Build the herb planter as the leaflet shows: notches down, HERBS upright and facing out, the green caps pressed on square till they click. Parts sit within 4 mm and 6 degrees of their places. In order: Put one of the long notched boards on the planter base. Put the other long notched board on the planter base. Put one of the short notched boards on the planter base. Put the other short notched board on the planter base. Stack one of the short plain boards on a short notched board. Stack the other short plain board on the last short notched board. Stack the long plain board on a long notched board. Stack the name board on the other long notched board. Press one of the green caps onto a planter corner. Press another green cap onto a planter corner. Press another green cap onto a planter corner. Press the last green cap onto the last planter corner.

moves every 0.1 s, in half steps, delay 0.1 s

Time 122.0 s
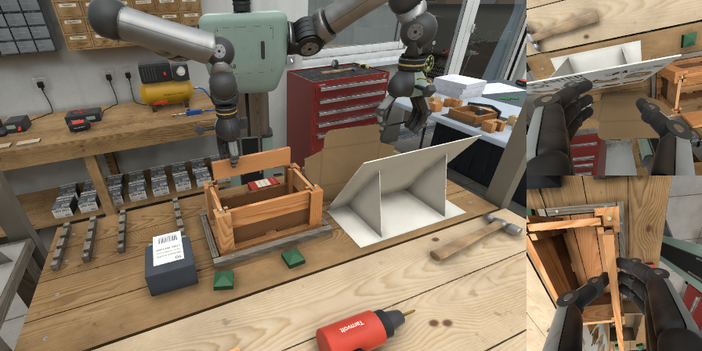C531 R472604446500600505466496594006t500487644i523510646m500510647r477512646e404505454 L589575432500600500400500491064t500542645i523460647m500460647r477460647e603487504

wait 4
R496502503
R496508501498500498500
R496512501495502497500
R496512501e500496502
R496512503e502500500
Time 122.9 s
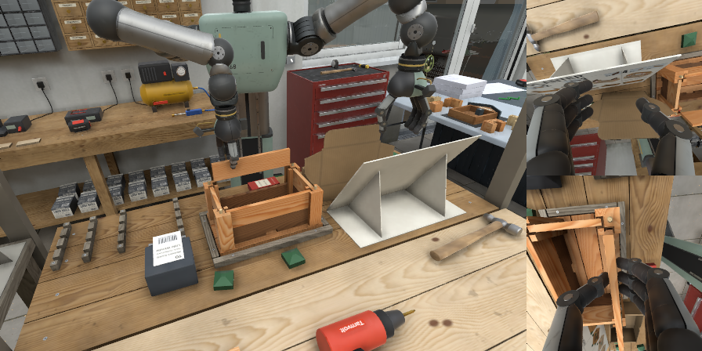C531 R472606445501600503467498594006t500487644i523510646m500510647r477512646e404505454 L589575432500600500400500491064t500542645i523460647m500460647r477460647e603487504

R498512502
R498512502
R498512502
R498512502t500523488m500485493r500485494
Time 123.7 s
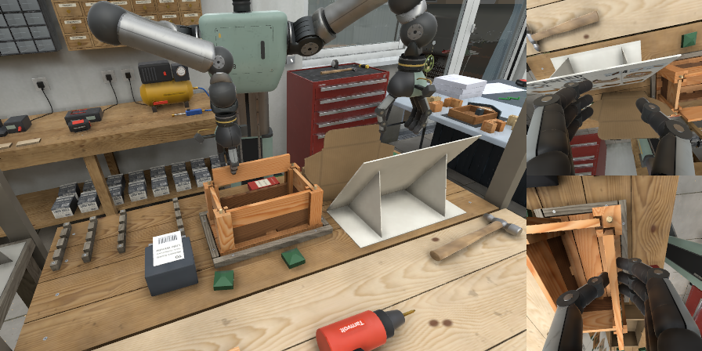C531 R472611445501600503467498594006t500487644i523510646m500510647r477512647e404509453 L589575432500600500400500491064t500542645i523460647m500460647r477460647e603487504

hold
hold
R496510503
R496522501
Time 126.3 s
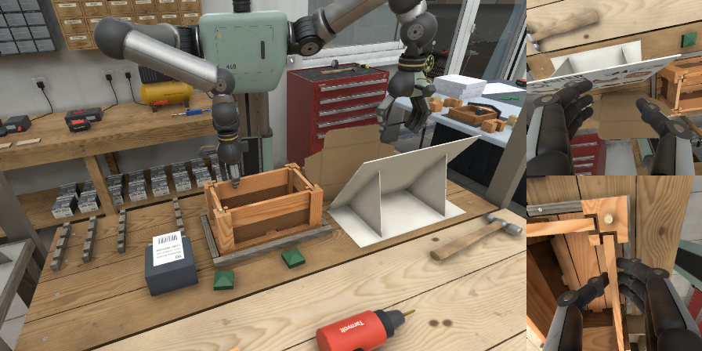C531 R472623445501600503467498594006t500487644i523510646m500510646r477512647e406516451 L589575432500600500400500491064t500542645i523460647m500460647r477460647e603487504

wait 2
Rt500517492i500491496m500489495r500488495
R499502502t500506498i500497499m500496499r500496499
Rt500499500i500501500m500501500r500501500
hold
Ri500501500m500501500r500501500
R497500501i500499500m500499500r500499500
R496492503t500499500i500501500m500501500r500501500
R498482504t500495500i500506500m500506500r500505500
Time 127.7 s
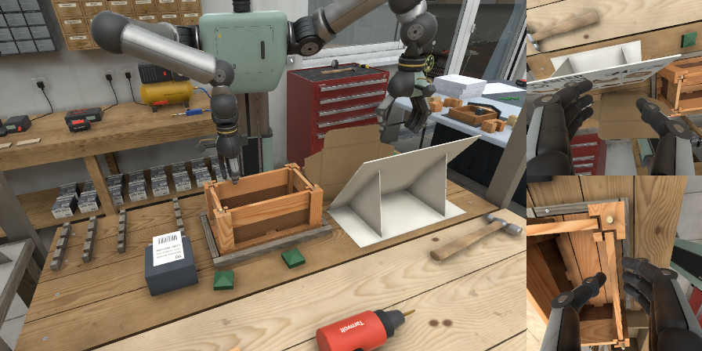C531 R472615445501600502467498594030t500475645i523523647m500523647r477523647e405510452 L589575432500600500400500491064t500542645i523460647m500460647r477460647e603487504

R497484501t500488500i500512500m500511500r500512500
R497492501t500487500i500512500m500512500r500512500
Rt500491500
Rt500495500
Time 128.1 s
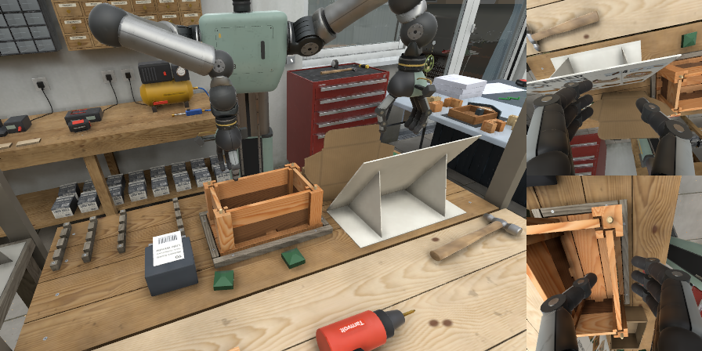C531 R472612445501600503467498594057t500462645i523537647m500537647r477537647e405509453 L589575432500600500400500491064t500542645i523460647m500460647r477460647e603487504

hold
hold
R499500502 L498498504
R499490502e504488500 L498490504e496488495
R499474502e503472499 L496474503e496472495
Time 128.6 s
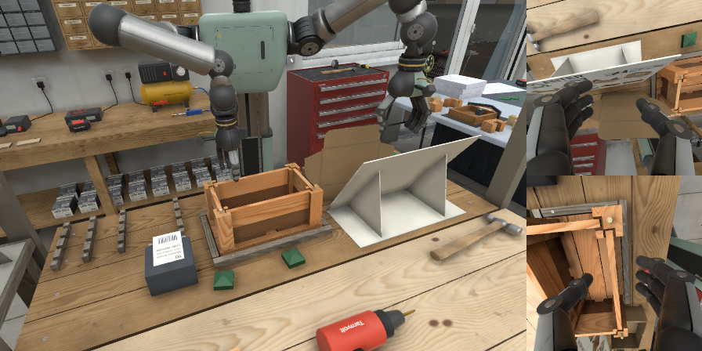C531 R472612445501600503467498594063t500459645i523540647m500540647r477540647e405508453 L589575432500600500400500491064t500542645i523460647m500460647r477460647e603486504

R498462504e503460499 L496462503e496460494
R496460503e503458499 L498458504e496456494
R496468503e503464499 L498466504e496464494
R499484502 L497482501e496480494
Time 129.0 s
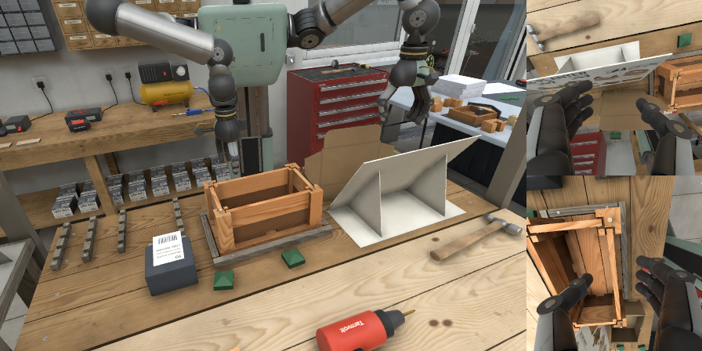C531 R472603445501600503467498594063t500459645i523540647m500540647r477540647e405499453 L589566432500600500400500491064t500542645i523460647m500460647r477460647e604477504

Le494494495
hold
hold
hold
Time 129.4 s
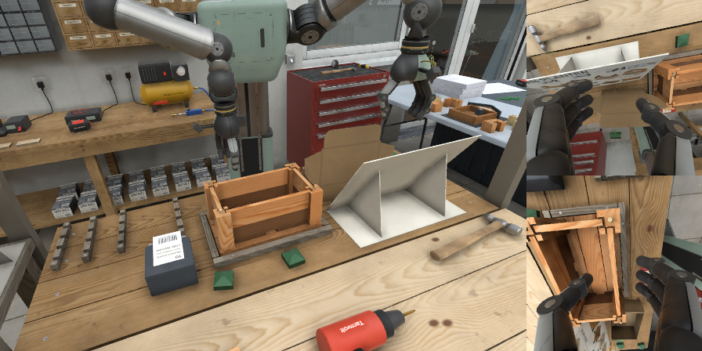C531 R472602445501600503467498594063t500459645i523540647m500540647r477540647e405499453 L589565432500600500400500491064t500542645i523460647m500460647r477460647e603477504

hold
R496500503 B500499505
B500496516
B500492531
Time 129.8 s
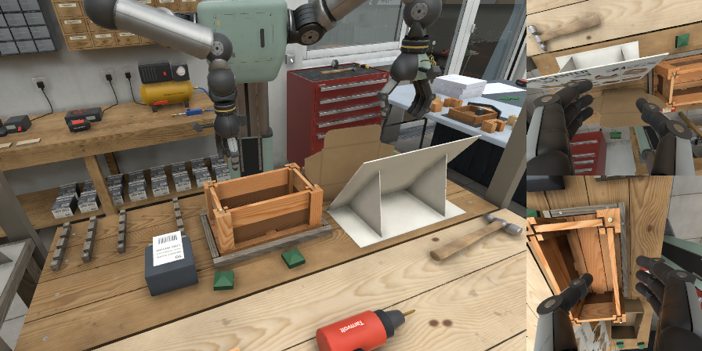C531 R473602445501600503466498594063t500459645i523540647m500540647r477540647e406499451 L590565433500600500401500490064t500542645i523460647m500460647r477460647e604477506

B499488545
B499485556
B500483564
L498500503 B500481571
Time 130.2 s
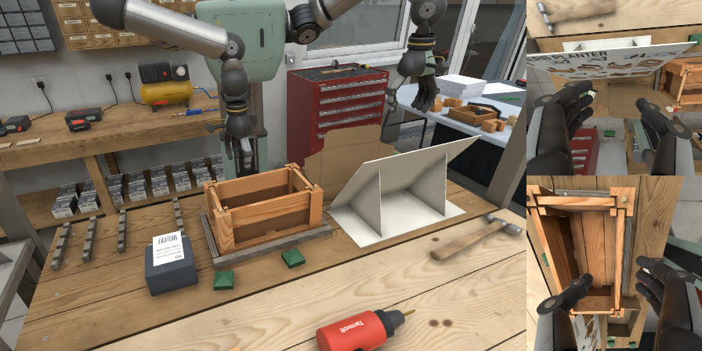C531 R483602445501600503453498588063t500459645i523540647m500540647r477540647e418499440 L601565450500600500403500476064t500542645i523460647m500460647r477460647e604477526

B500481573
B500482571
B500482568
B500484561
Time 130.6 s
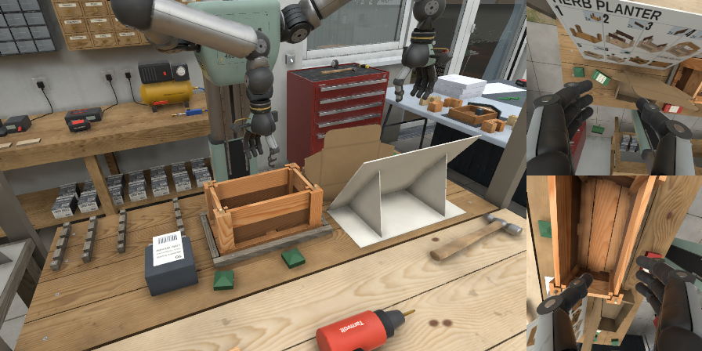C531 R500602447500600503435498576063t500459645i523540647m500540647r477540647e437499429 L614565477500600500410500455064t500542645i523460647m500460647r477460647e600477552

B500487550
B500490538
B499494523
hold
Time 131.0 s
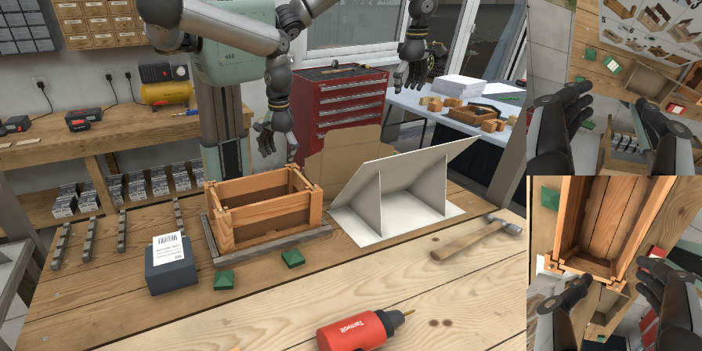C531 R510602450500600503425498566063t500459645i523540647m500540647r477540647e448499424 L619565496500600500417500444064t500542645i523460647m500460647r477460647e596477566

hold
hold
hold
hold
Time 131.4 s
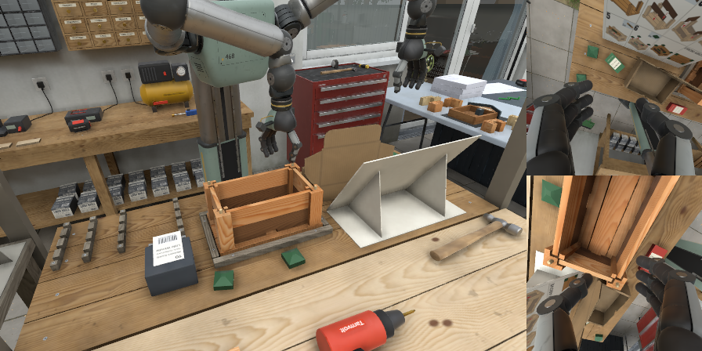C531 R510602450500600503425498566063t500459645i523540647m500540647r477540647e448499424 L619565497500600500418500443064t500542645i523460647m500460647r477460647e596477566

R493502490500506500500
R491506475500516500500
R486510454498532501500
R480512434497544502500
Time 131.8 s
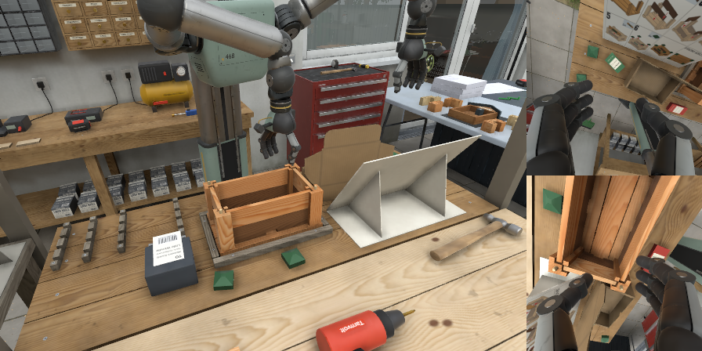C531 R509603445499600502434498575063t500459645i523540647m500540647r477540647e445500423 L619565497500600500418500443064t500542645i523460647m500460647r477460647e596477566

R474516414497556502500
R470518404498566501500
R469518398499570503500
R469518396498570504500e481518493
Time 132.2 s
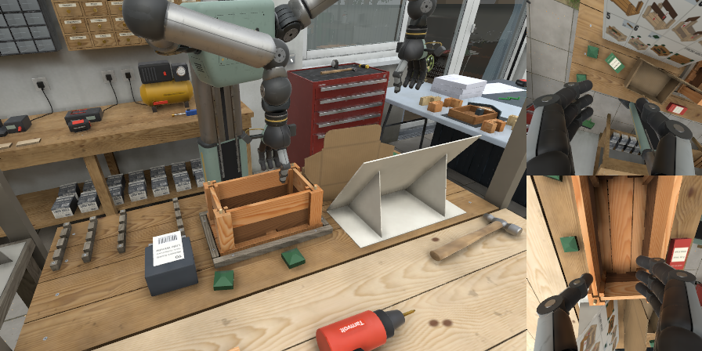C531 R504606424498600502475498597063t500459645i523540647m500540647r477540647e437505420 L619565497500600500418500443064t500542645i523460647m500460647r477460647e596477566

R471518395498570504500e492518496
R474518395498570504500e498518497
R470522397498570504500
R470524400499570503500
